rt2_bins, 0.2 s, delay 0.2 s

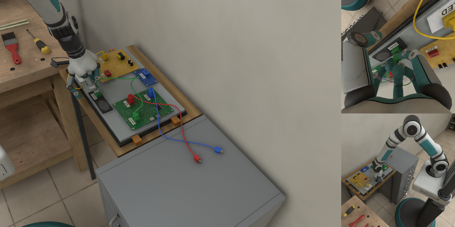R 539 162 76, 19 -17 -97, 96 -19 22, 55, tips 0 -66 147, 11 -1 145, -10 -15 110, 14 -19 86, -20 0 149. Base. Camera 124 -575 853, 50 44 -74, 71 -70 6

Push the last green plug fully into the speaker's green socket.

0 128 128 127 128 128 128 163 128 128 128 128 128 128 128 128 128 128 128 128 128 128 128 128 128 128
